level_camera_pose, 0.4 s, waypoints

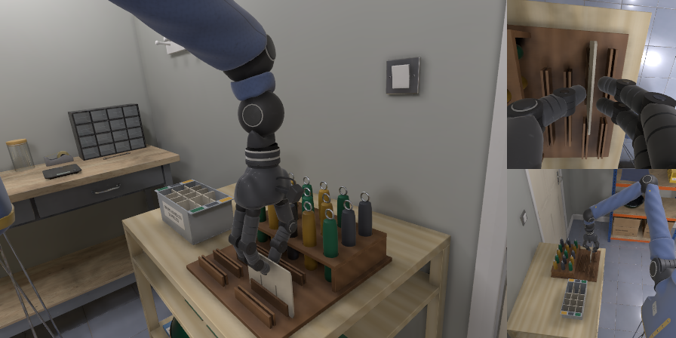R -8 323 514, -5 100 -4, -80 -7 -60, 14, tips 0 -19 177, 15 17 178, -15 18 178. Base. Camera 432, -3 28 96, 100 10 0
R498581378495600496420493440014t500500500i500500500m500500500 B500500500

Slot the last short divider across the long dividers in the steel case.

R498581379495600496420494440001t500506500i500494500m500493500
